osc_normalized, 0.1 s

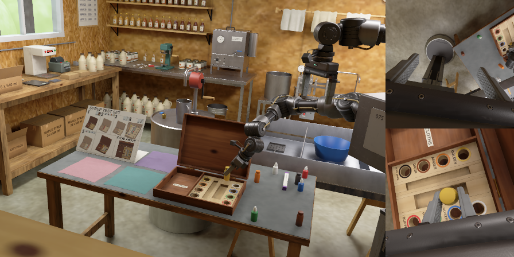R 465 -591 127, 41 -40 -82, -71 -71 0, 29. L 452 -70 654, 0 0 -100, 0 -100 0, 110. Base. Camera 1311 874 924, -38 -87 -32, -92 38 6

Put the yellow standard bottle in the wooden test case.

[0.022, -0.056, -0.024, 0.007, -0.005, -0.068, 0.52, 0.000, 0.000, 0.000, 0.000, 0.000, 0.000, -1.00, 0.000, 0.000, 0.000]
